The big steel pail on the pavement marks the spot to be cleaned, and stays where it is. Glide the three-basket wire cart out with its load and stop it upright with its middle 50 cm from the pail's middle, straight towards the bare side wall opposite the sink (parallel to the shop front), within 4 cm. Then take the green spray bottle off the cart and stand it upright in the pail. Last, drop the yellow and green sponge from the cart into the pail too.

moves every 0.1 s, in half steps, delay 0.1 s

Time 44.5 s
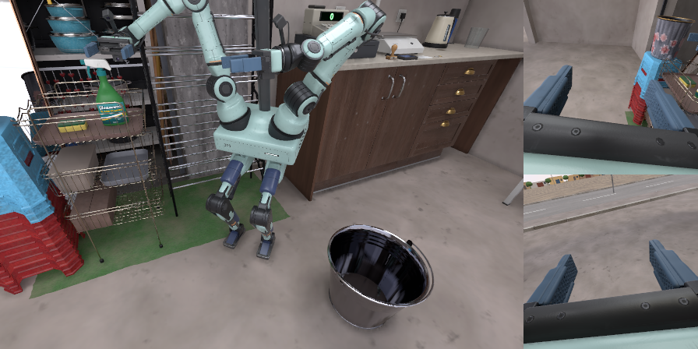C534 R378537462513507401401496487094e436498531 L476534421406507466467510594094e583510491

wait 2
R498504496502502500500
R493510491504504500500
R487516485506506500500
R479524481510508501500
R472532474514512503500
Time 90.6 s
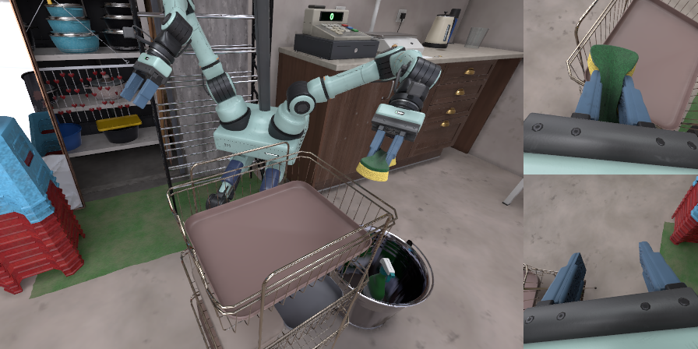C534 R412559418451571449427500569070e424503520 L569574372458570442418499558025e609540481

L618586562502474498500
L608598566502474498500e520526586
L602604567502474498500
L598606569502476498500
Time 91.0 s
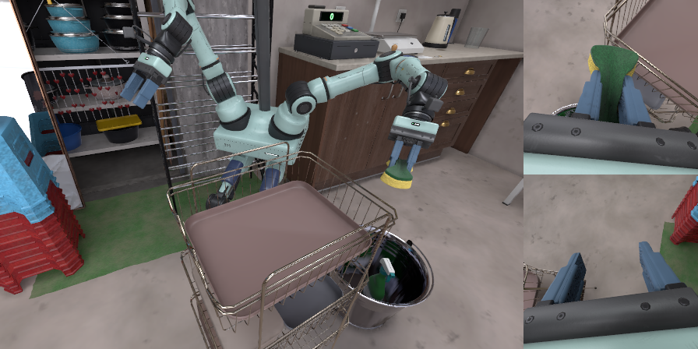C534 R412559418451571449427500569070e424503520 L587587381467571438411499546025e612544494

L596608569504476498500
L594610569504476498500e517562571
L588616566504476498500e521592572
L580622566502476498500e523626572
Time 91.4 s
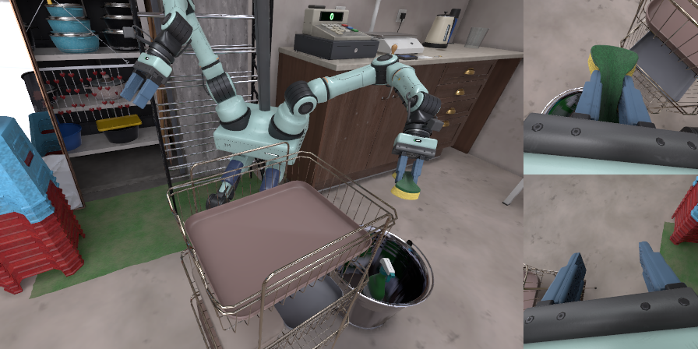C534 R412559418451571449427500569070e424503520 L602603391475572435406499535025e615552505

L570628563502476498500e517640571
L556634560502476498500e505642569
Re500502500 L542640557502478498500e496640560
L527646552502480498500e486632553
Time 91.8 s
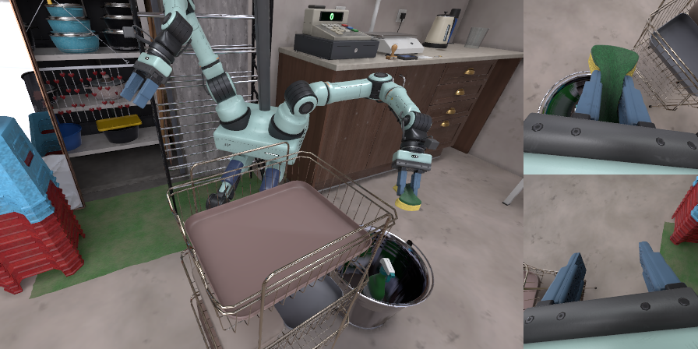C534 R412559418451571449427500569070e424503520 L612622401484573433403499523025e617573515

L511646547502482498500e481622545
L495652542502486500500e478608535
L481652537502488500500e476596526
L476652532502488500500e477582520
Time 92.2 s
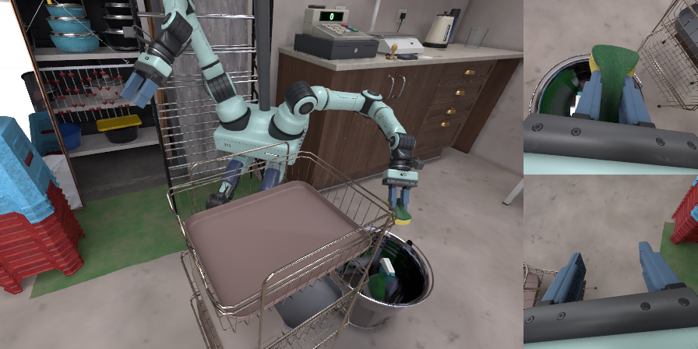C534 R412559418451571449427500569070e424503520 L614644408490574433401500514025e614591522

L472652530502490498500e473584514
L474654526502490498500e471584508
L476654522e476572496
L481656517500494500500e490550477
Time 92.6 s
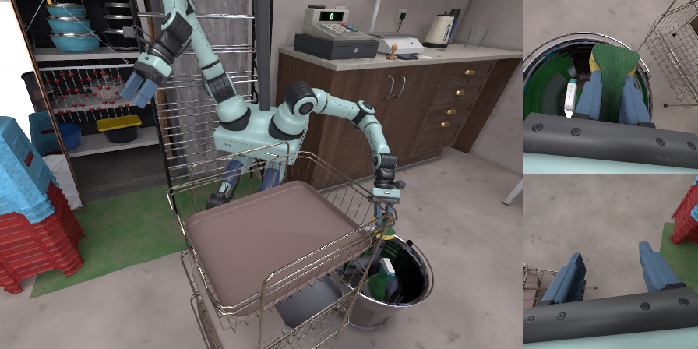C534 R412559418451571449427500569070e424503520 L611667412494574433400500508025e610603523

L487656513500496500500e494544464
L491658509e497542450
L495656508e492552443
L498656504
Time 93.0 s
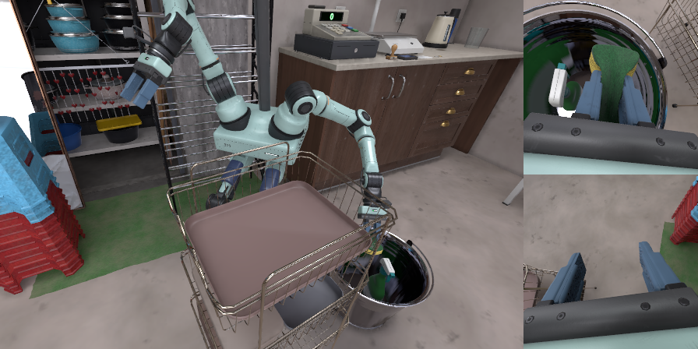C534 R412559418451571449427500569070e424503520 L609691414496574433400500506025e609610517

L498656502
L498654502
L500646502
L500622502
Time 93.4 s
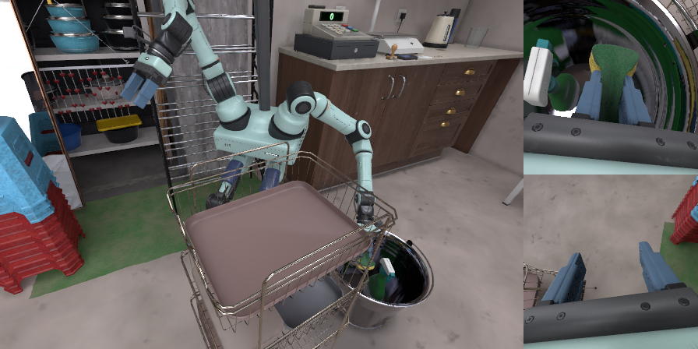C534 R412559418451571449427500569070e424502520 L608714414495574433400499506025e607619505

L502594502
L504556500
L502530500
hold
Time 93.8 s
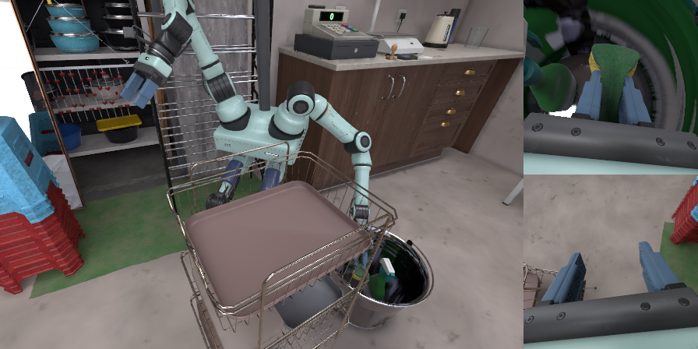C534 R412559418451571449427500569070e424502520 L608728415496574433400500506025e605623495

hold
hold
hold
L500500500500500500540
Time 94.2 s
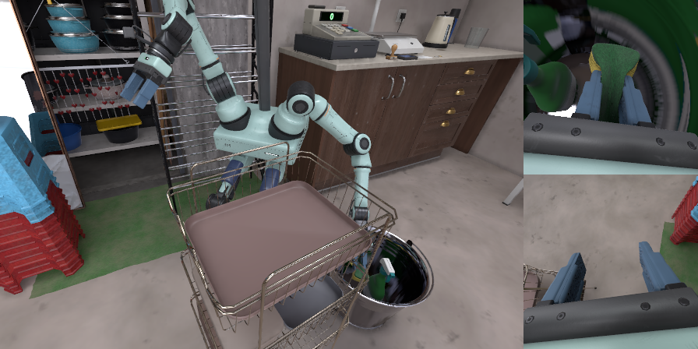C534 R412559418451571449427500569070e424502520 L608729414496574433400500506025e604623495

L500500500500500500540
L500500500500500500540
L500500500500500500514
L500496500
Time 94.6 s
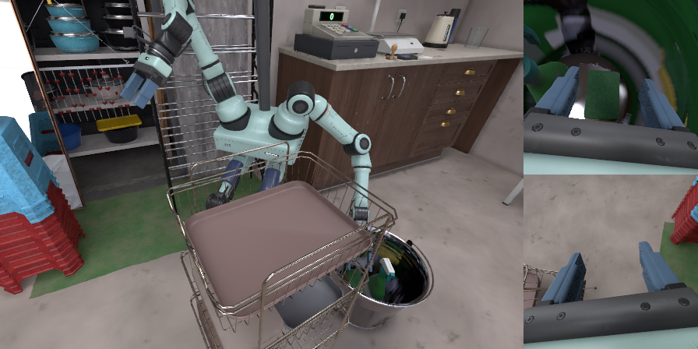C534 R412559418451571449427500569070e424502520 L608729414496574433400500506080e604623495

L500476504
L502450506
L501414512498500500500
L503384514496500500500
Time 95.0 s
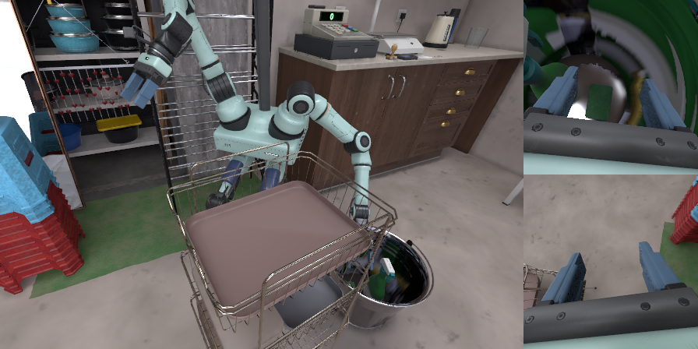C534 R412559418451571449427500569070e424502520 L608724415496574433400500506080e606621500

L503362518e512454613
L503350518496500500500e511444607
L501346520496500500500e509436597
L501348518496500500500e512424581
